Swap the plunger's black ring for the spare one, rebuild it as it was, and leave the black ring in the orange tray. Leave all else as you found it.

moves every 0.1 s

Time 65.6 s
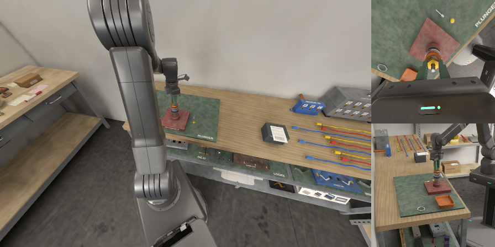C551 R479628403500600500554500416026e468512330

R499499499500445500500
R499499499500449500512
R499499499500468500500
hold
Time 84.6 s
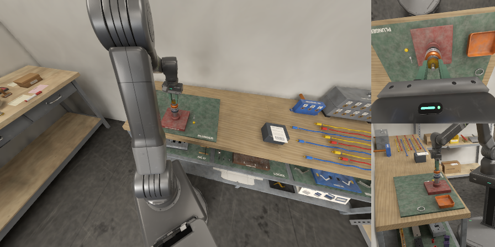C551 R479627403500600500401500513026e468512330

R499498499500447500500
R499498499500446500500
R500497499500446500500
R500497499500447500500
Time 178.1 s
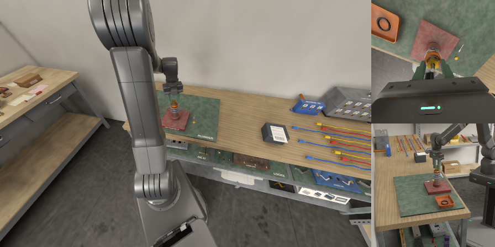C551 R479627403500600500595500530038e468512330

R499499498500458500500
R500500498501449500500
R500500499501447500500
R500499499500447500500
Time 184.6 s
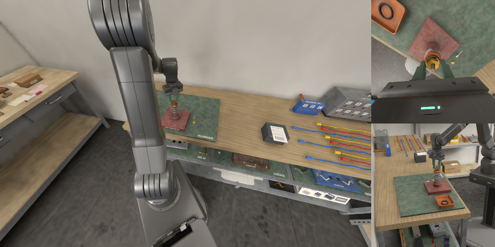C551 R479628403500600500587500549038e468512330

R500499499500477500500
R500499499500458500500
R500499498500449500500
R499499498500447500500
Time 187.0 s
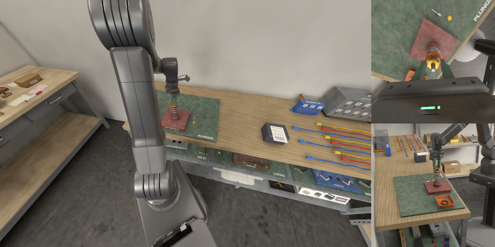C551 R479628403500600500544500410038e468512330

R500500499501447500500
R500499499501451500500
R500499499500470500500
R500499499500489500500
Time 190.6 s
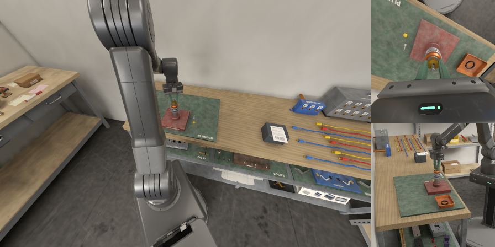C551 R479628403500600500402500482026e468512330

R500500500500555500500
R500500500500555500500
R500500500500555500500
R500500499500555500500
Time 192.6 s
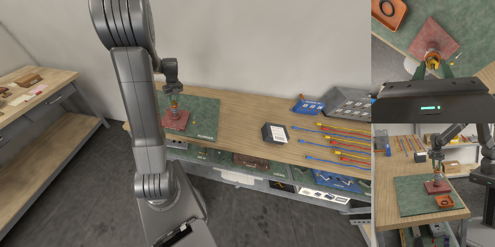C551 R479628403500600499585500553038e468513331

R499499498501447500500
R499499498500447500500
R500499499500447500500
R500500499500447501500
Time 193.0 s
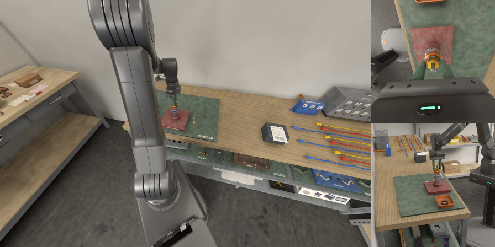C551 R479628403500600500521500598038e468513331

R500499499500447500500
R500499499500447500500
R499499499500447500500
R500499499500448500500
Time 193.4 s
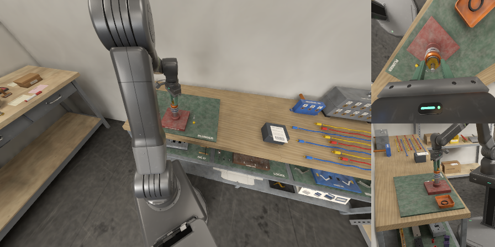C551 R479628403500600500436500577038e468513331

R500499498500448500500
R500500498500447500500
R500500499500447500500
R500499499500447500500
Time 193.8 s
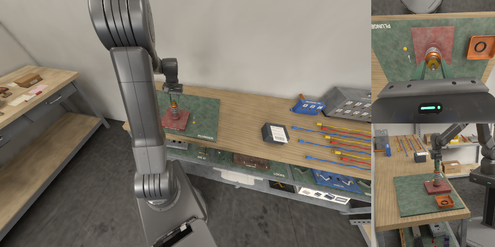C551 R479628403500600500400500507038e468513331

R500499499500447500500
R499499499500447500500
R499499499500447500500
R500499499500447500500
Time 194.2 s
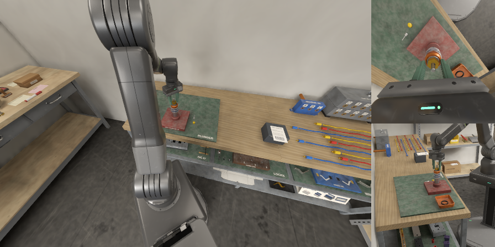C551 R479628403500600500426500433038e468513331

R500500499501447500500
R500500499501448500500
R500499498500448500500
R500499498500447500500
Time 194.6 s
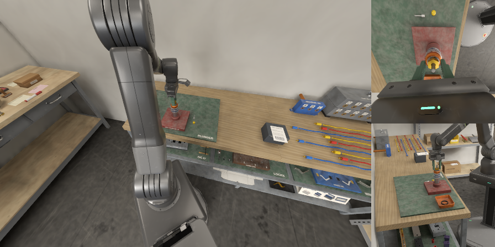C551 R479628403500600500487500401038e468513330

R500499499500447500500
R500499499500447500500
R499499499500451500500
R499499499500469500500
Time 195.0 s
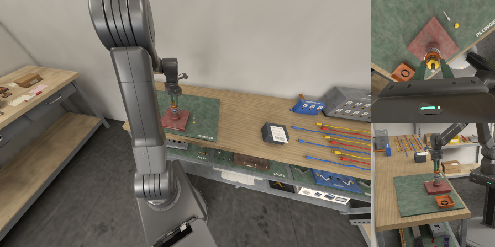C551 R479628403500600500562500421038e468513331

hold
hold
R500500499501500500475
hold
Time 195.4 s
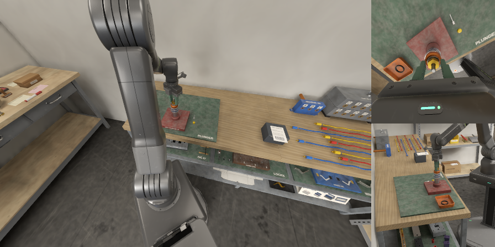C551 R479628403500600500575500434038e468513331

hold
hold
hold
hold
R500499499500523500500
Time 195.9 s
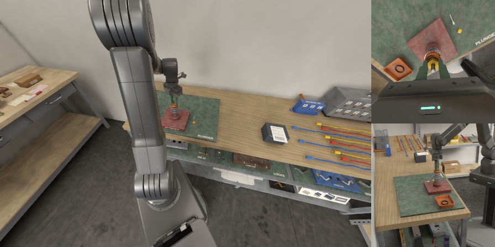C551 R479628403500600500575500434026e468513331

R500499499500547500500
R499499499500555500500
R499499499500554500500
R499499499500554500500
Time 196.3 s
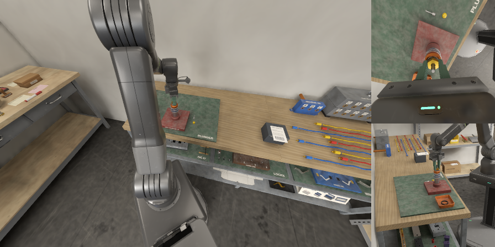C551 R479628403500600500509500400026e468513331

R499499499500555500500
R499499499500555500500
R499499499500555500500
R499499499500555500500
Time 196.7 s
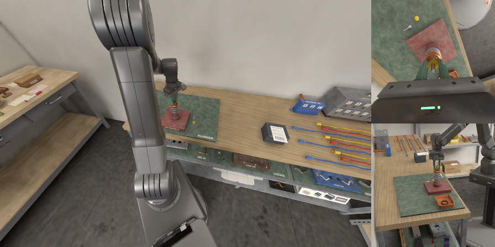C551 R479628403500600500440500420026e468513331

R500499499500555500500
R500499500500555500500
R500499500500555500500
R500499500500555500500
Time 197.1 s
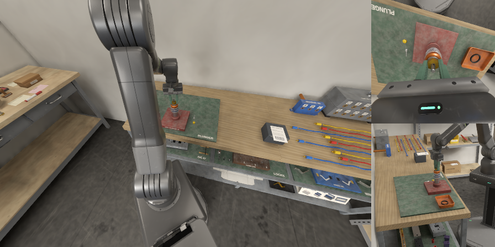C551 R479628403500600500400500491026e468513331

R500499500500554500500
R500499500500554500500
R500499500500555500500
R500499499500555500500
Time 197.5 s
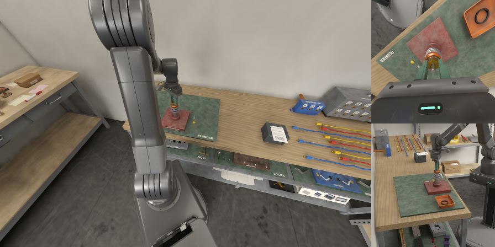C551 R479628403500600500433500575026e468513331

R500499499500555500500
R500499499500555500500
R500499499500555500500
R500499499500555500500
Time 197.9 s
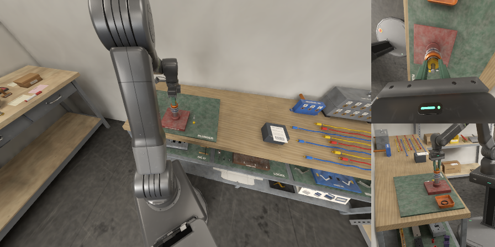C551 R479628403500600500511500599026e468513331

R500499499500555500500
R500499499500555500500
R500499499500551500512
R500499499500531500500
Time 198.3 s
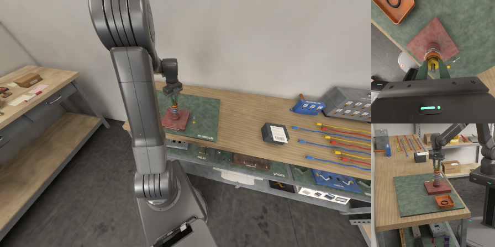C551 R479629403500600500580500561026e468513331

R500499499500511500500
hold
hold
hold
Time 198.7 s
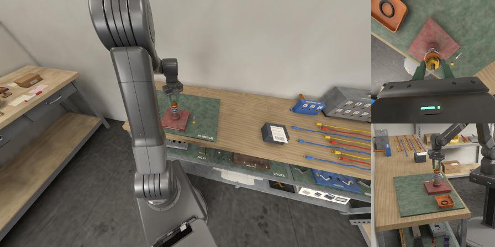C551 R479628403500600500585500552038e468513331

R500499498500496500500
R500499498500477500500
R500499499500458500500
R500500499500449500500
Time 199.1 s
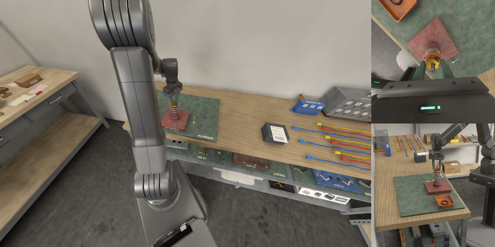C551 R479628403500600500570500571038e468513331

R499500499500447500500
R499499499500447500500
R500499499500447500500
R500499499500447500500
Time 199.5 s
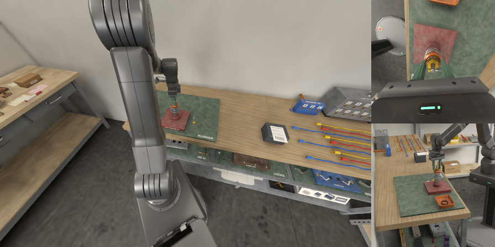C551 R479628403500600500498500600038e468513331

R500499499500447500500
R500499498500447500500
R500499498500448500500
R500499499500448500500
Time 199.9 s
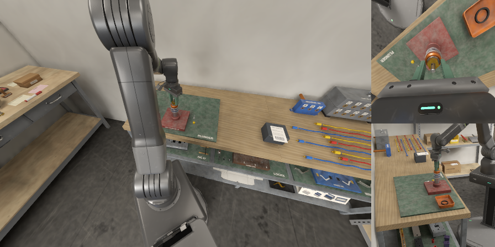C551 R479628403500600500426500568038e468513331

R500500499500447500500
R500500499500447500500
R499499499500447500500
R499499499500447500500
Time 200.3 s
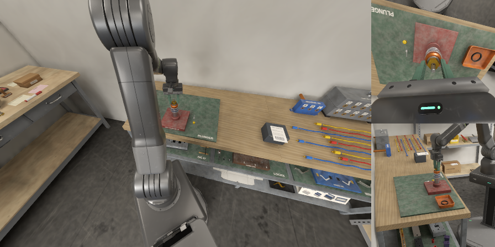C551 R479628403500600500401500484038e468513331

R500499499500447500500
R500499498500447500500
R500499498500447500500
R500500499500447500500
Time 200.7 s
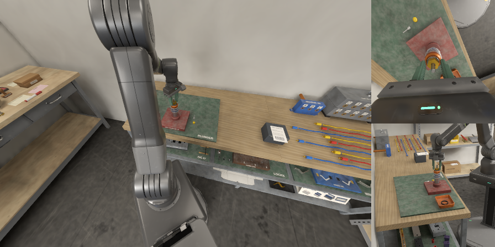C551 R479628403500600500443500418038e468513331

R500500499500448500500
R500499499500448500500
R499499499500447500500
R499499499500447500500
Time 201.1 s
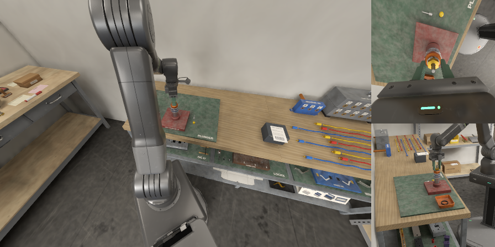C551 R479628403500600500520500402038e468513331

R500499499500447500500
R500499499500447500500
R500499499500451501500
R500500499500470501500
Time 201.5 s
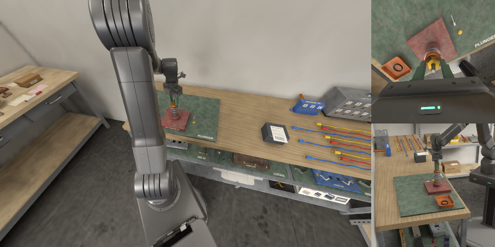C551 R479628403500600499583500445038e468513331

R500500499501489500500
hold
R499499498500500500475
R500499498500501500500
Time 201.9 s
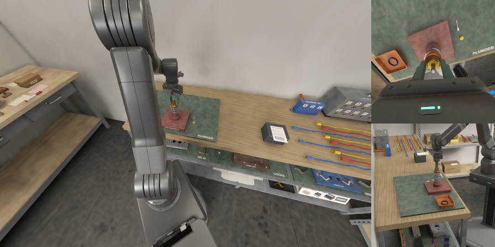C551 R479629403500600500588500453038e468513331

hold
hold
hold
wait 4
R500499499500522500500
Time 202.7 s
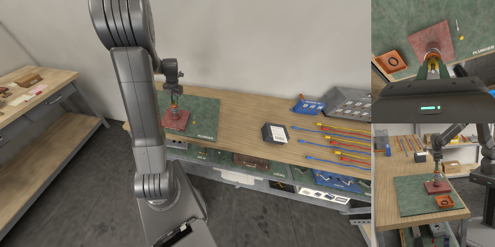C551 R479629403500600500588500453026e468513331

R500499499500544500500
R500499499500551500500
R500499499500552500500
R500499499500552500500
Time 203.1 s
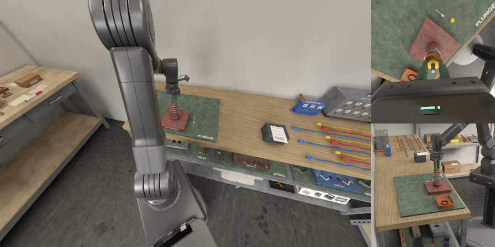C551 R479629403500600500535500406026e468513331

R500499499500552500500
R499499499500552500500
R499499499500552500500
R500499499500552500500
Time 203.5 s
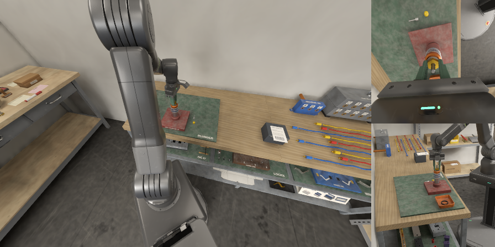C551 R479629403500600500458500409026e468513331

R500499499500552500500
R500499499500552500500
R500499499500553500500
R500499499500553500500
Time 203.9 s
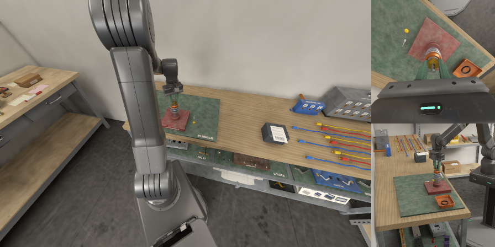C551 R479629403500600500410500457026e468513331

R500499499500552500500
R500499499500552500500
R500499499500552500500
R500499499500552500500
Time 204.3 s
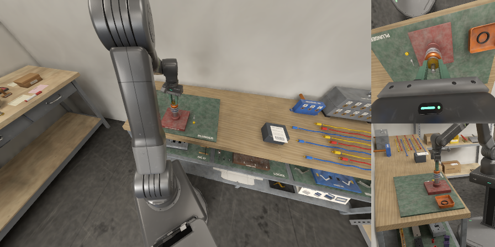C551 R479629403500600500410500544026e468513331

R500499499500552500500
R500499499500552500500
R500499499500549500512
R500499499500530500500
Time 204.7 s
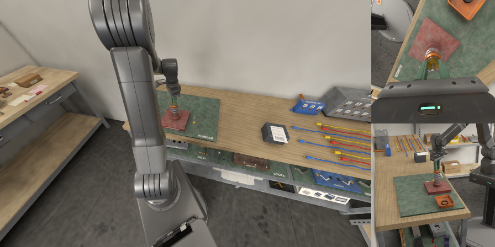C551 R479629403500600500467500594026e468513331

R500499499500510500500
hold
hold
hold
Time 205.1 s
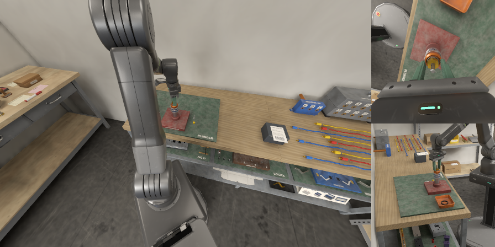C551 R479629403500600500475500597038e468513331

R500499499500496500500
R500499499500478500500
R500500499500459500500
R500500499500451500500
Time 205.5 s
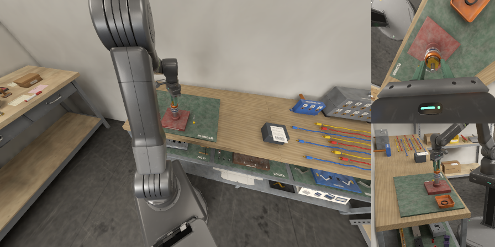C551 R479629403500600500445500584038e468513331

R499499498500449500500
R499499498500448500500
R500499499500448500500
R500499499500449500500
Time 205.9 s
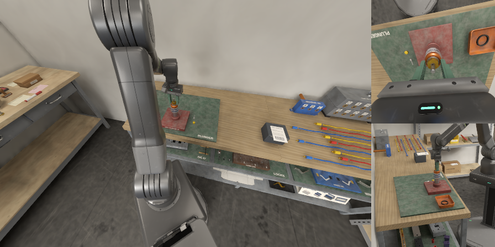C551 R479629403500600500405500530038e468513331

R500499499500449500500
R500499499500448500500
R500500499500448500500
R500500499500449500500
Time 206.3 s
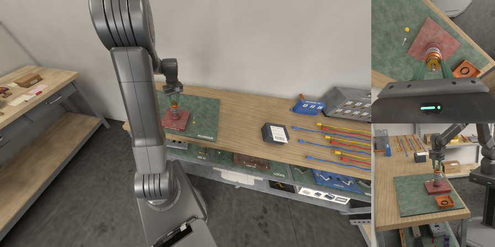C551 R479629403500600500416500445038e468513331

R499499499500449500500
R499499499500448500500
R500499498500448500500
R500499498500449500500
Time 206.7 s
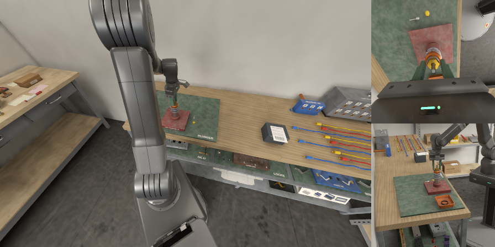C551 R479629403500600500479500402038e468513331

R500499499501452500500
R500499499501470500500
R500499499500490500500
hold
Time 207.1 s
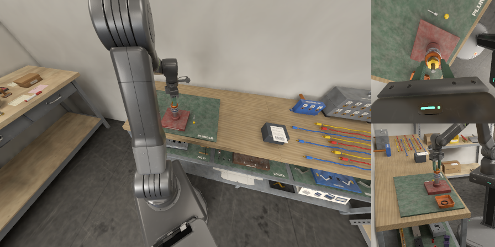C551 R479629403500600500525500403038e468513331

R500500499500500500475
hold
hold
hold
hold
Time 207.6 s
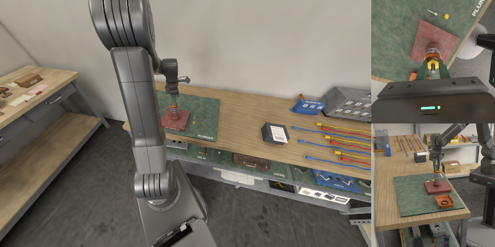C551 R480629403500600500525500403026e468513331

R499499499
hold
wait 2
R499499499500522500500
R499499499500544500500
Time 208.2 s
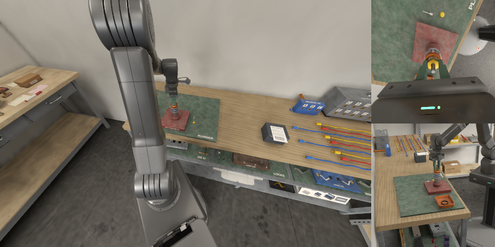C551 R479629403500600500512500401026e468513331

R499499499500551500500
R499499499500552500500
R499499499500552500500
R499499499500552500500
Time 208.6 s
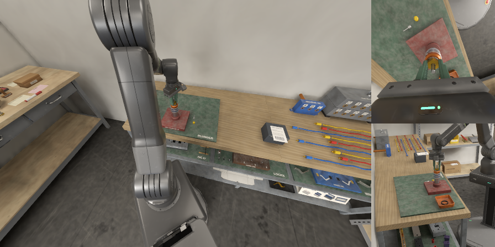C551 R479629403500600500432500427026e468513331

R499499500500552500500
R499499500500550500500
R500499500500538500500
R500499500500526500500
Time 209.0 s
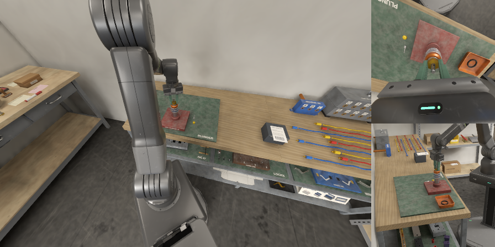C551 R479629403500600500403500478026e468513331

R500499500500520500500
R500499500500518500500
R500499500500518500500
R500499500500518500500
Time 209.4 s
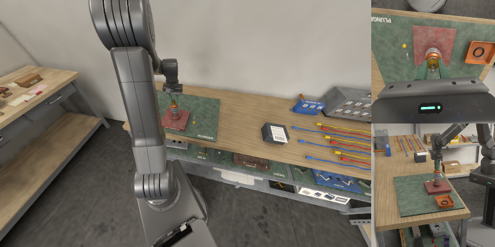C551 R479629403500600500400500510026e468513331

R500499500500519500500
R500499500500519500500
R500499500500519500500
R500499500500518500500
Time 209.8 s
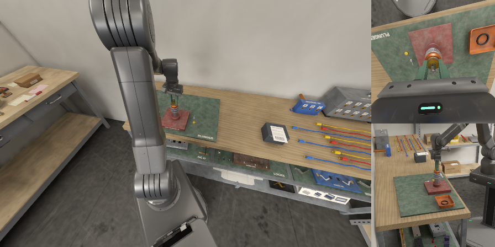C551 R479629403500600500407500536026e468513331

R500499500500514500500
R500499500500510500500
R500499499500498500500
hold
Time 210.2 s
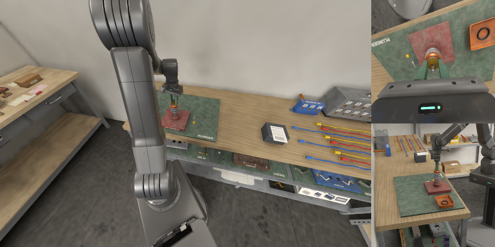C551 R479629403500600500409500541026e468513331

hold
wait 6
R500499499500499500516
hold
hold
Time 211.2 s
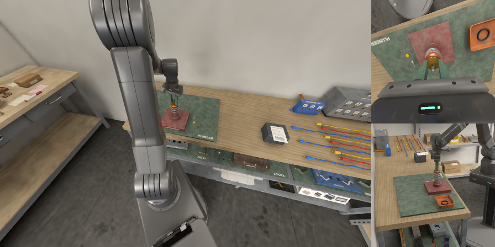C551 R479629403500600500409500541034e468513331

hold
hold
hold
hold
R500489499
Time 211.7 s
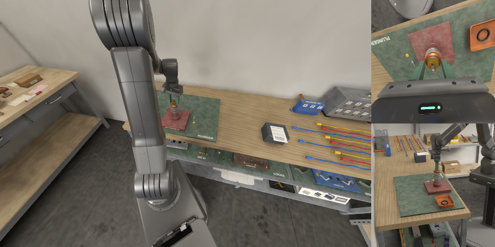C551 R479628403500600499408500540042e468513331

R500477499501500500500
R501465499
R505461499500499500484
R516475500500497500500
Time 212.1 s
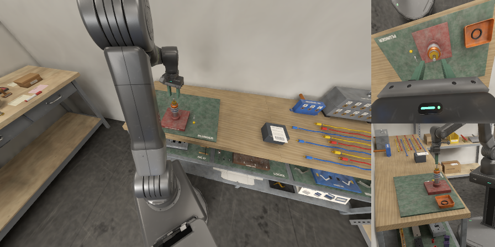C551 R481614403500600500408500539042e469510324

R528495500500496500500
R538510502500495500500
R544518503500493499500
R546521502500493499500
